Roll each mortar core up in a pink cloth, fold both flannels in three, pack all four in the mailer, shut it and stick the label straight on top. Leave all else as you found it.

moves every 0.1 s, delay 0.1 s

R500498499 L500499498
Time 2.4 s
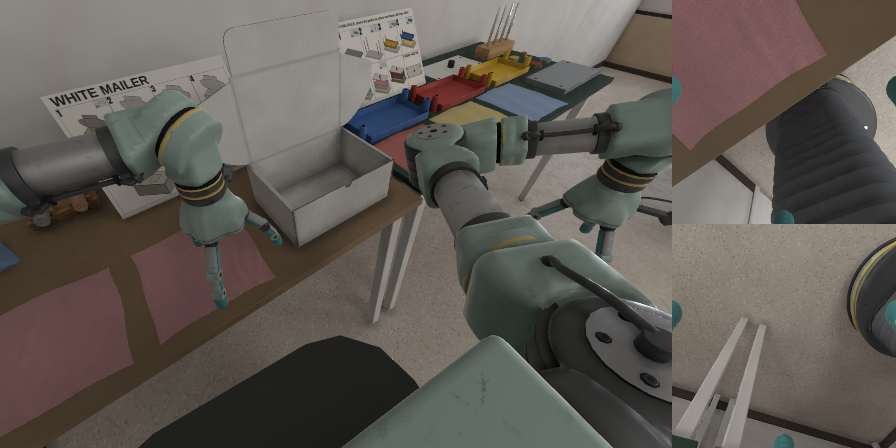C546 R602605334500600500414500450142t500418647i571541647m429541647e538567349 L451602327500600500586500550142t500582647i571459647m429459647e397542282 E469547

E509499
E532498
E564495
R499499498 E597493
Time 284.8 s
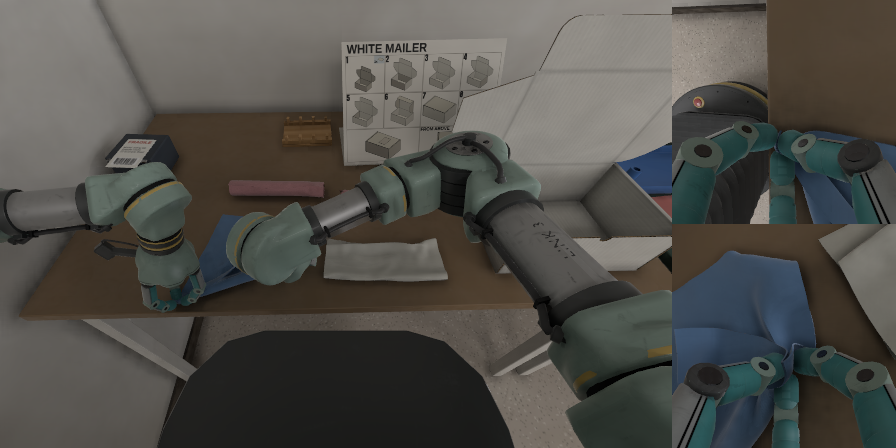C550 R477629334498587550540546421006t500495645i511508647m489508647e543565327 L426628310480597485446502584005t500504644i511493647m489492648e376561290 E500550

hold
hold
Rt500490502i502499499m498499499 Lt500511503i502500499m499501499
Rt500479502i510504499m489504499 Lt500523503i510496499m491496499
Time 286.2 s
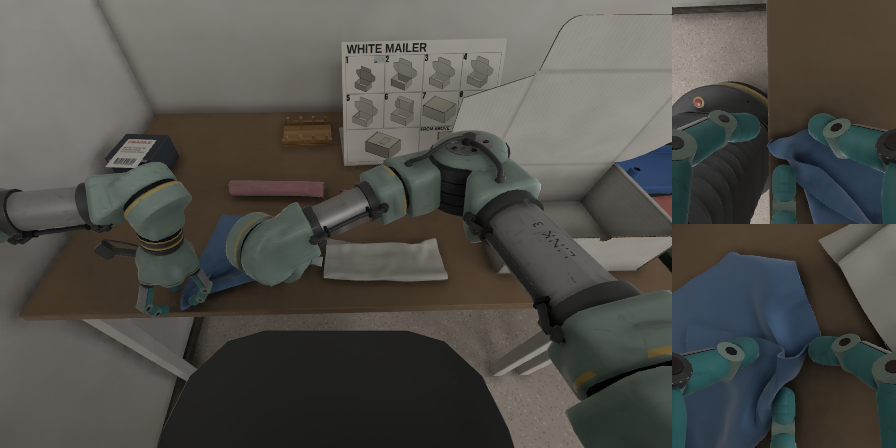C550 R477629334498587550540546421039t500472647i525514646m477513646e543565327 L426628310479597485446502584040t500528646i524486646m476486646e375561290 E500550

R501496499m497504501 L501496499
R501495499 L501494499
R501493499m498502501 L501492499
R501490499499502501500m500500501 L501490500501502499500
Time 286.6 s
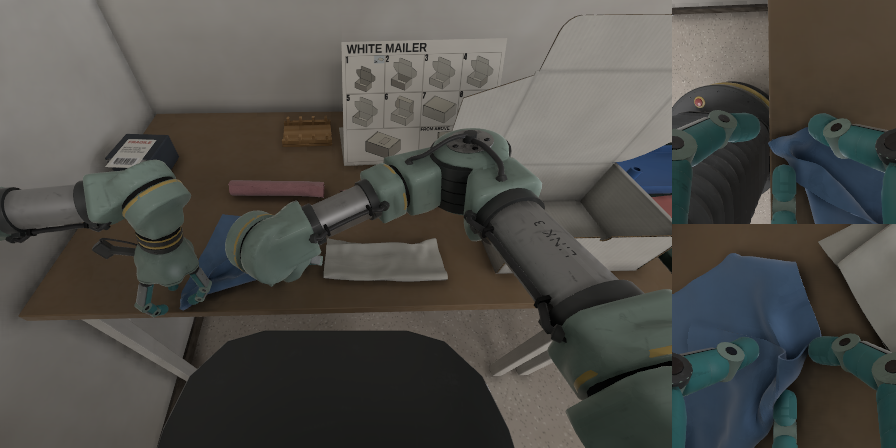C550 R477628334498587549540546421042t500472647i525514646m475516647e543564327 L426626310479597485446502584040t500528646i524486646m476486646e375560289 E500550

R500488500497503502500m501498500 L502487502501504498500
R501484500493505502500 L504482504501507496500
R501481501490506503500 L506478507501510495500
R502479501488507503500m501499499 L507476510502512494500
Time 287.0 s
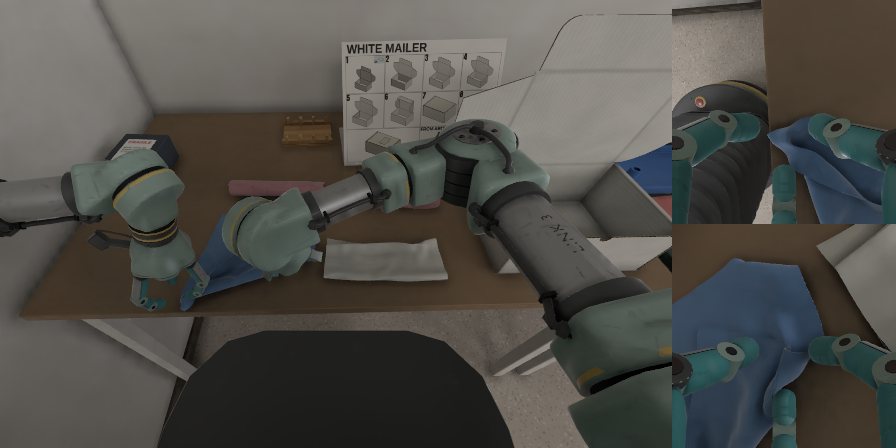C550 R477624334499589545536542417041t500472647i525514646m475515647e544561327 L427622312482598487451502587040t500528646i524486646m476486646e375558289 E500550

R502479502487509504500 L507478512502514494500
R503480503487510504500 L507481516502515493500
R504482504487511504500 L508484518502515494500
R505484504487510503500 L508487521502515494500
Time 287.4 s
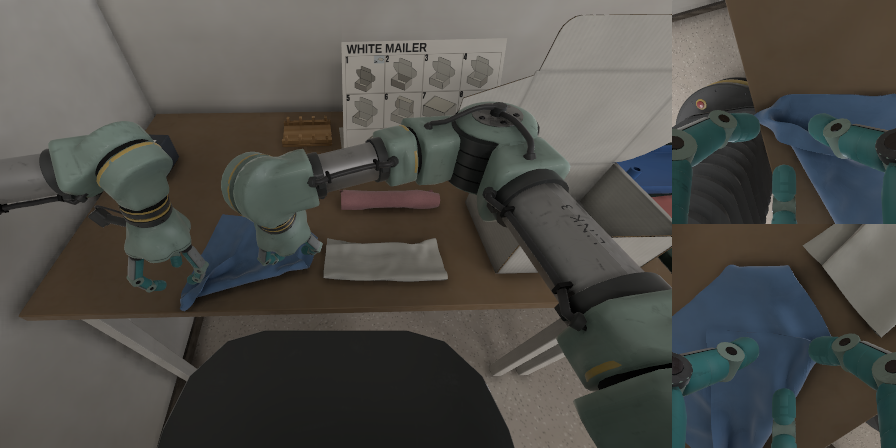C550 R477617335499595531525530408040t500472647i525514646m476514646e546556328 L429615317488599492467503594040t500528646i524486646m476486646e374554289 E500550

R505485505488510502500 L509489522502514495500
R505486506489510502500 L509490524502514495500
R505488506490510502500 L508491524502513495500
R506491506491510502500 L508493524502512495500
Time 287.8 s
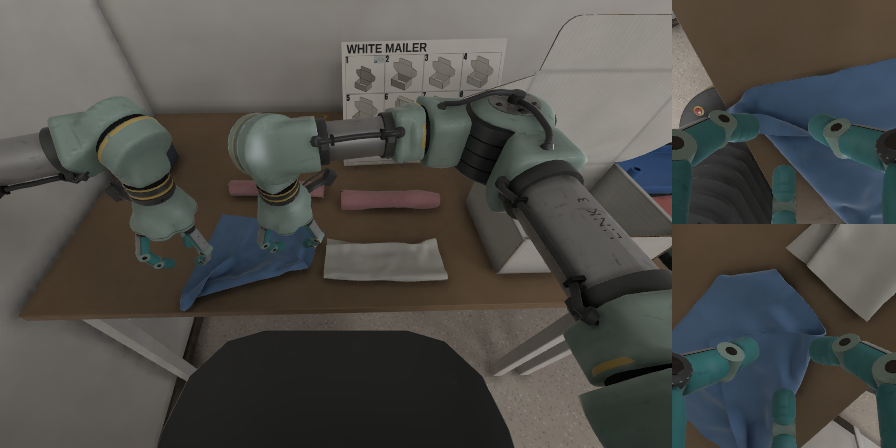C550 R479612336500599516513516402040t500472647i525514646m476514646e549552328 L432611325493600496484503599040t500528646i524486646m476486646e376552290 E500550

R506492506491510501500 L507494524502511496500
R506493507492509501500 L508495525502511497500
R506494506493509501500 L507496525502511497500
R505496505494507500500 L506497521501509498500
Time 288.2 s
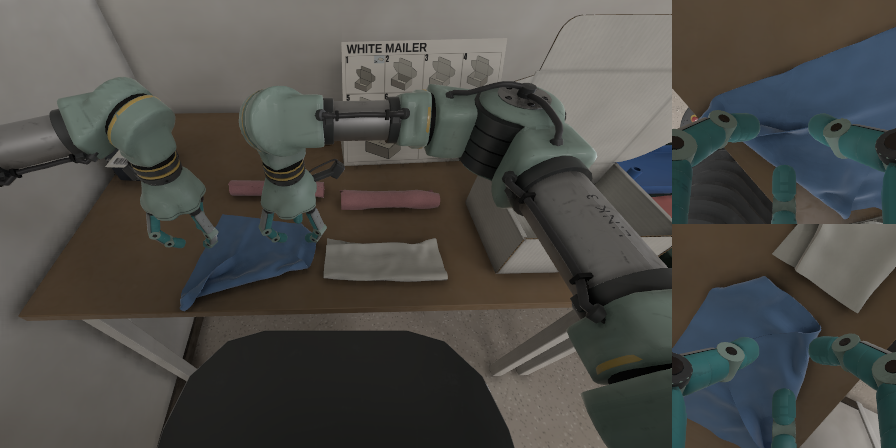C550 R480610339500600505501505400040t500472647i525514646m476514646e550550328 L434610335498600499498501600040t500528646i524486646m476486646e378551293 E500550

R504497504495506500500 L505498515501506498500
L503498508501503499500
R502499500
hold
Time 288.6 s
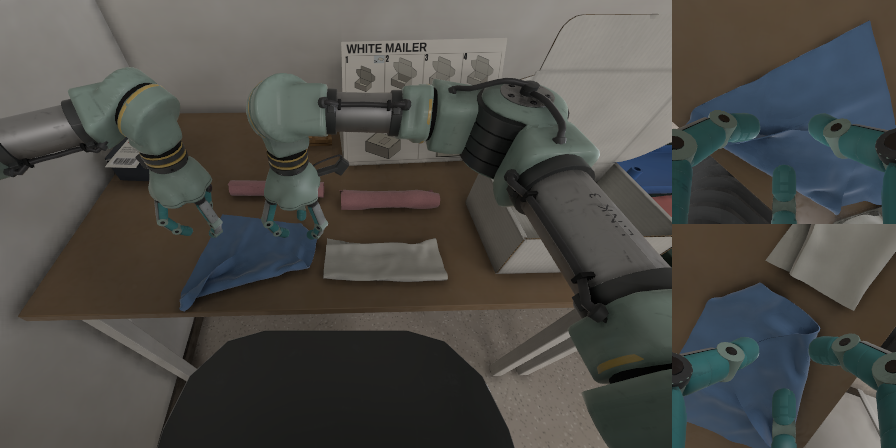C550 R481610340500600500494500400040t500472647i525514646m476514646e551549328 L435610340500600500506500600040t500528646i524486646m476486646e380551296 E500550

hold
L501499499
hold
hold
L501499499
L501499499
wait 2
Lt500512500i494503501m506503501
hold
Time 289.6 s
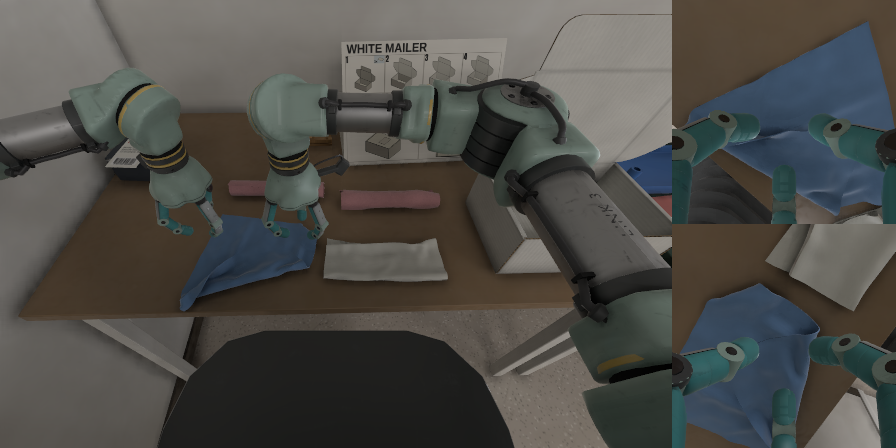C550 R481610340500600500494500400040t500472647i525514646m476514646e551550328 L435610340500600500506500600040t500528646i524486646m476486646e380551296 E500550

Lt500509500i494503501m506503501
Li494503501m506503501
Li493504500m507504500
Li492505499m508505499
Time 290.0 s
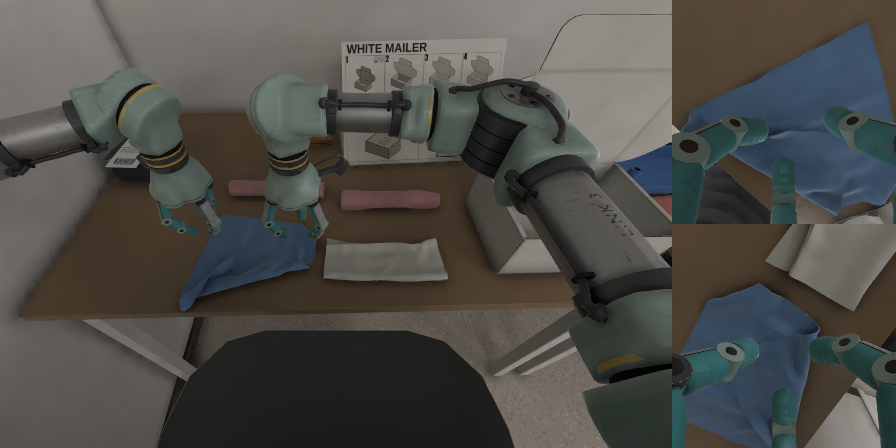C550 R481610340500600500494500400040t500472647i525514646m476514646e551550328 L435610340500600500506500600038t500539646i518490648m482489648e380551296 E500550

hold
Li497502499
hold
hold
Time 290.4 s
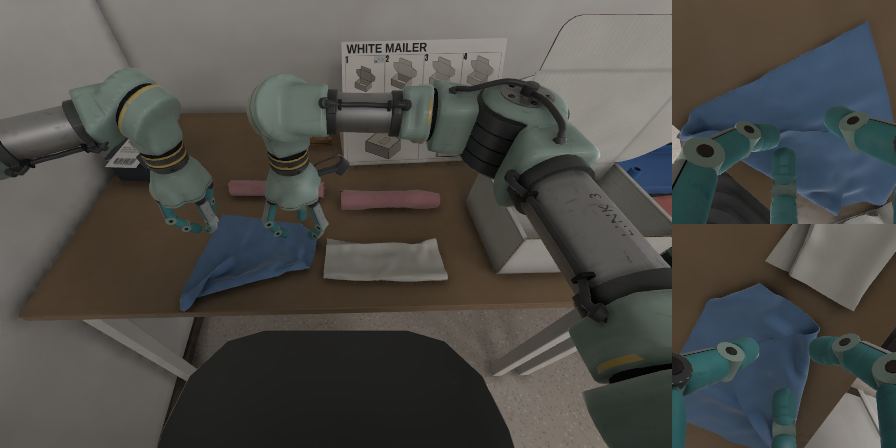C550 R481610340500600500494500400040t500472647i525514646m476514646e551550328 L435610340500600500506500600026t500539646i510494647m490494647e380551296 E500550

Rt500489500i494497501m506497501
hold
Ri494497501m506497501
Ri494497501m506496501
Ri494496500m507496500
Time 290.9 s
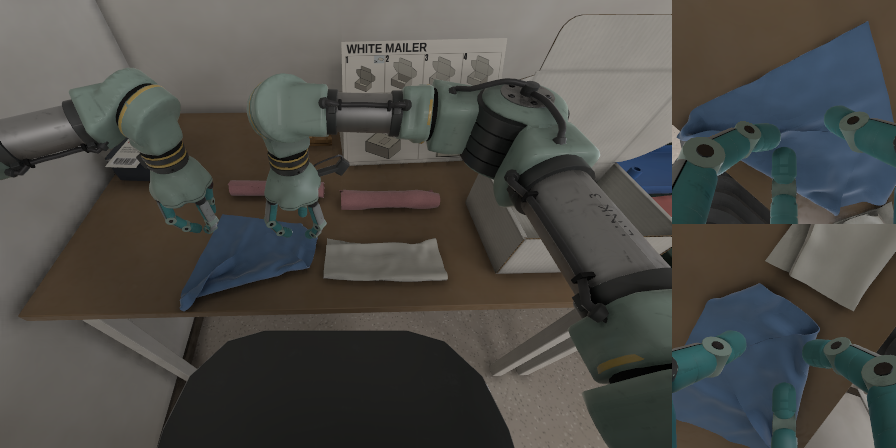C550 R481610340500600500494500400039t500461647i520511647m481511647e551550328 L435610340500600500506500600026t500539646i510494647m490494647e380551296 E500550

Ri492496499m507495499
Ri494496499
Ri496498499m503498499
hold
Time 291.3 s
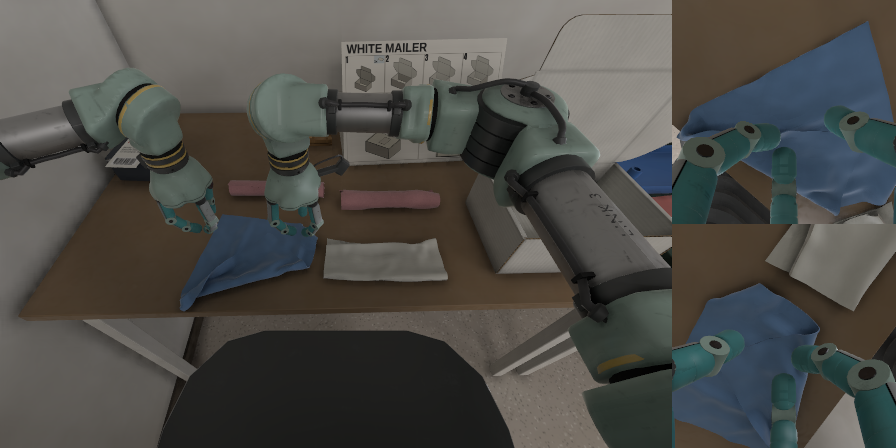C550 R481610340500600500494500400028t500461647i512507647m488506647e551550328 L435610340500600500506500600026t500539646i510494647m490494647e380551296 E500550

hold
R501503497 L501503500500501500500
R501508496500501500500 L500508500500502500500
R501516494500503500500 L500516501500503500500
R500521493500504500500 L500521502500503500500
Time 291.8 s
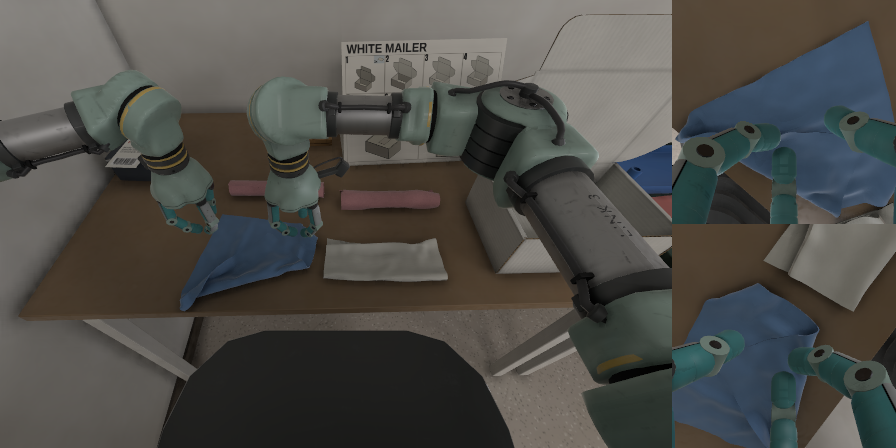C550 R481611339500600500494500400026t500461647i510506647m489506647e551551328 L435611340500600500507500600026t500539646i510494647m490494647e380551296 E500550

R500524492500504500500e500524499 L500525502500504500500
R500524491500503500500e500523499 L500524502500504500500
R500520492501503500500 L500520502
R501516494 L500516501501502500500
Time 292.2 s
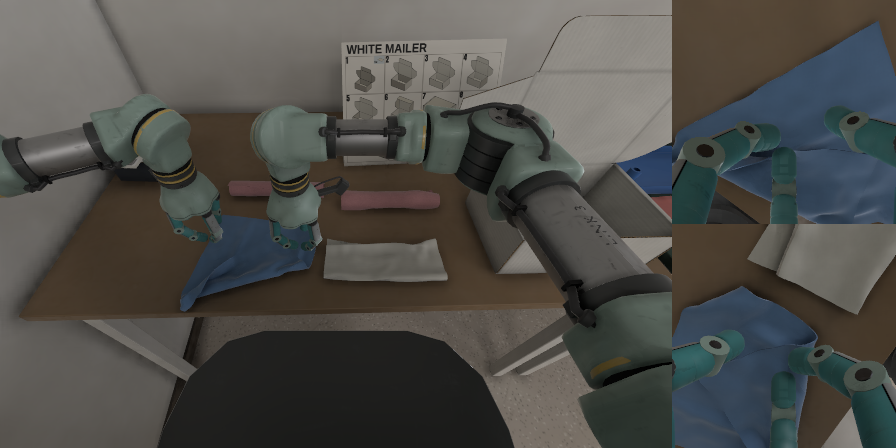C550 R481619337500600500490500401026t500461647i510506647m489506647e551557328 L434620341500600500511500599026t500540646i510494647m490494647e381556296 E500550

R500508496 L500508500
hold
hold
hold
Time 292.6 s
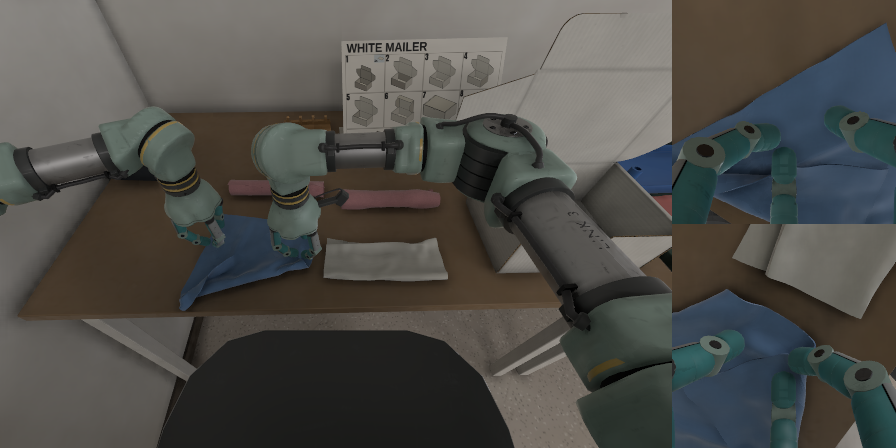C550 R483622335500600500486501401026t500461647i510506647m489506647e552558326 L436622342500600500514500599026t500540646i510494647m490494647e382557297 E500550

R502501499 L501501499
R502503499 L501503499
R502507499 L501506499
R502509499 L501508499
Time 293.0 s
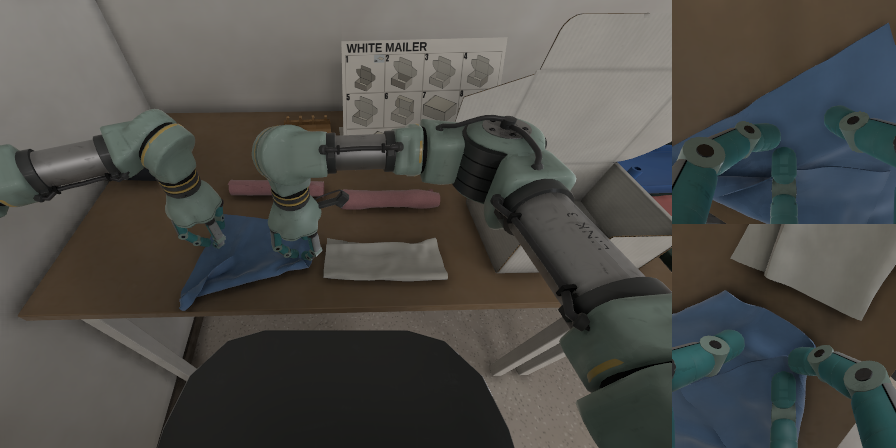C550 R483623335500600500486501401026t500461647i510506647m489506647e553559326 L436623342500600500515500599026t500540646i510494647m490494647e382557297 E500550

R502511499 L501510499
R502510499 L501510499
R502508499 L501509499
R502506499 L500506499
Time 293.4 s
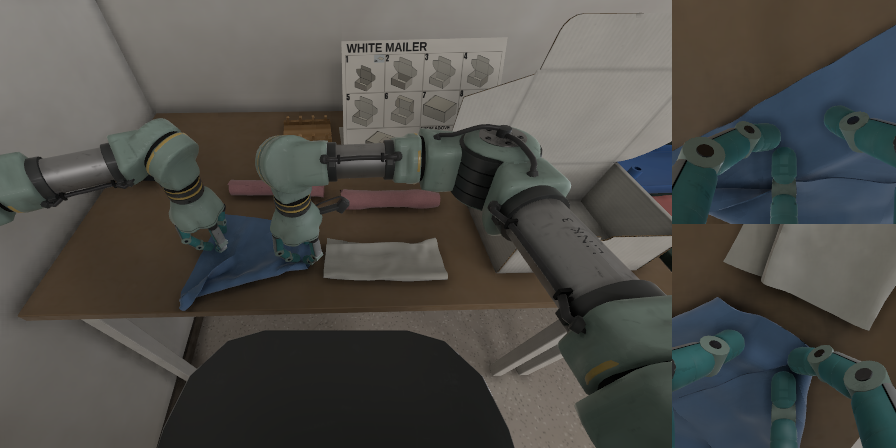C550 R483627335500600500486501401026t500461647i510506647m489506647e553562326 L436627342500600500514500599026t500540646i510494647m490494647e383559297 E500550

R501504499 L500504499
R501503499 L501503499
R501502499 L501502499
R501502499 L501502499
